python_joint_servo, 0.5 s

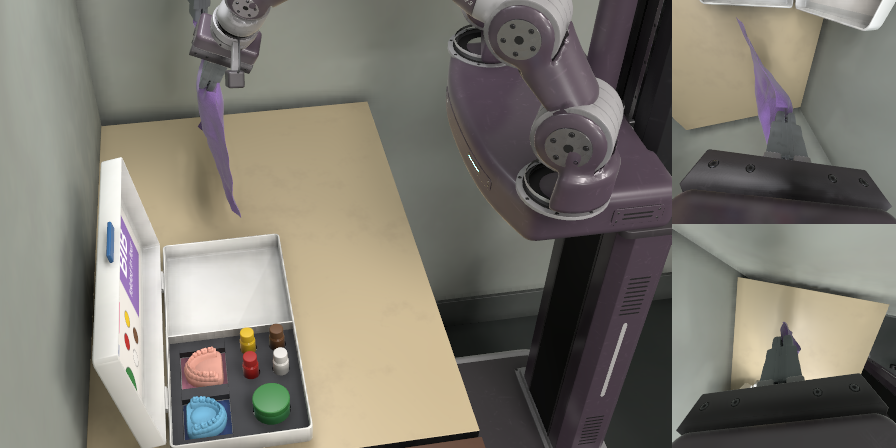R joints 16 38 -3 85 -11 51 -121, 538 -361 310, 11 -18 -98, -93 -36 -4, 2. L joints -31 32 14 77 20 29 -84, 533 -143 307, 32 -39 -86, 92 -10 38, 2. Torso joints 757. Base. Camera 530 1082 1088, -12 -73 -67, -99 16 0
right.servo_j([0.281, 0.662, -0.052, 1.486, -0.183, 0.889, -2.109])
right.gripper.move(0.002)
left.servo_j([-0.549, 0.557, 0.243, 1.351, 0.344, 0.509, -1.459])
left.gripper.move(0.002)
torso.move(0.757)
base.move(0.000, 0.000, 0.000)

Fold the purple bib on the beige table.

right.servo_j([0.281, 0.662, -0.052, 1.486, -0.184, 0.888, -2.108])
right.gripper.move(0.000)
left.servo_j([-0.549, 0.556, 0.243, 1.352, 0.344, 0.508, -1.459])
left.gripper.move(0.000)
